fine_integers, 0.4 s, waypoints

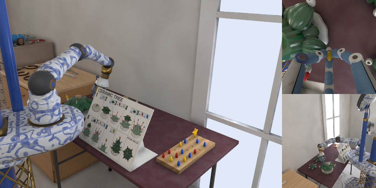R 407 462 832, -33 2 -94, 88 -36 -32, 9, tips 0 -13 146, 11 7 146, -10 6 146. Base. Camera 30 -1147 1514, 37 85 -37, 92 -39 1
40725,46240,83161,-23991,-16377,3923,912,0,-1255,14607,1144,664,14588,-1030,597,14619,0,0,0

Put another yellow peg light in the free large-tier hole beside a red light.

40732,46134,83379,-23994,-16376,3921,1241,0,-1373,14621,1253,726,14600,-1148,660,14644,-11,0,-1
